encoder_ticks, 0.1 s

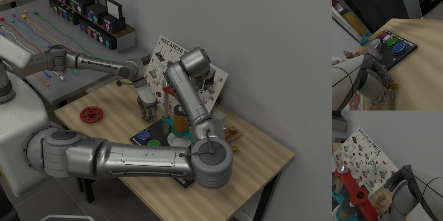R joints 72 71 -56 121 71 -70 49, 642 -216 1070, 2 0 -100, 94 35 2, 60, tips 12 8 134, 25 84 135, 7 84 135, -11 44 71. L joints 56 40 -60 95 90 -60 -39, 613 57 776, 0 0 -100, 7 100 0, 12, tips 16 -34 134, 26 -62 135, 6 -63 135, -11 -47 60. Torso joints 664. Base. Camera -134 -847 1869, 52 53 -67, 73 -68 2
2872,2859,1414,3427,2855,1251,2603,60,12,8,134,25,84,135,7,84,135,-11,44,71,2683,2500,1362,3130,3067,1364,1608,12,16,-34,134,26,-62,135,6,-63,135,-11,-47,60,664,0,0,2048

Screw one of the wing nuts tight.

2871,2861,1415,3414,2864,1261,2568,44,13,21,134,25,81,135,7,81,135,-11,44,70,2688,2501,1364,3133,3070,1360,1613,0,13,-54,126,24,-52,131,6,-55,131,-11,-47,60,664,0,0,2048
